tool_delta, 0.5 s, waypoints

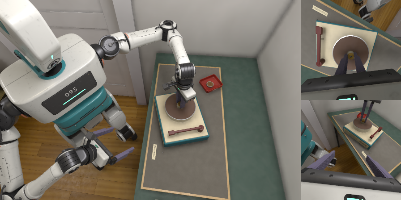R -179 796 263, 49 71 51, 72 0 -69, 128. L 108 831 462, 0 100 0, -46 0 89, 25. Base. Camera 963, -5 86 50, 100 6 0

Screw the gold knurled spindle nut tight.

R500500500 L498500500500500624475 B500500500
